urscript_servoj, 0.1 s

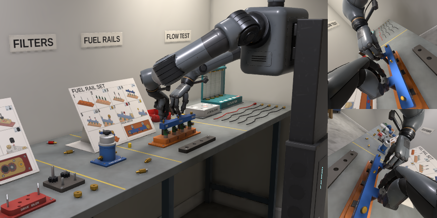R joints 56 53 -79 104 81 -36 -20, 523 -50 119, 0 0 -100, 24 97 0, 15, tips 12 30 122, 25 60 124, 6 63 124, -14 42 57. L joints 39 50 -56 103 77 -50 -30, 530 83 120, 1 0 -100, -22 97 0, 14, tips 20 -32 123, 25 -67 125, 6 -58 123, -14 -42 57. Torso joints 828. Base. Camera -552 1517 544, 59 -78 -21, -80 -60 0
servoj([0.9740, 0.9336, -1.3710, 1.8128, 1.4136, -0.6282, -0.3409]) # right
rq_move(215) # right
set_thumb([0.012, 0.030, 0.122]) # right
set_index([0.025, 0.060, 0.124]) # right
set_middle([0.006, 0.063, 0.124]) # right
set_ring([-0.014, 0.042, 0.057]) # right
servoj([0.6738, 0.8760, -0.9811, 1.7901, 1.3455, -0.8807, -0.5300]) # left
rq_move(219) # left
set_thumb([0.020, -0.032, 0.123]) # left
set_index([0.025, -0.067, 0.125]) # left
set_middle([0.006, -0.058, 0.123]) # left
set_ring([-0.014, -0.042, 0.057]) # left
set_torso([0.828])
set_base([0.000, 0.000, 0.0000])

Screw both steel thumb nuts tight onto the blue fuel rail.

servoj([0.9585, 0.9547, -1.3941, 1.8547, 1.2267, -0.5873, -0.0813]) # right
rq_move(254) # right
set_thumb([0.024, 0.074, 0.097]) # right
set_index([0.023, 0.039, 0.114]) # right
set_middle([0.006, 0.041, 0.113]) # right
set_ring([-0.014, 0.043, 0.057]) # right
servoj([0.7119, 0.8524, -0.9794, 1.7423, 1.4617, -0.9456, -0.7116]) # left
rq_move(253) # left
set_thumb([0.024, -0.076, 0.097]) # left
set_index([0.023, -0.040, 0.114]) # left
set_middle([0.006, -0.043, 0.114]) # left
set_ring([-0.013, -0.042, 0.057]) # left
set_base([0.000, 0.000, 0.0003])
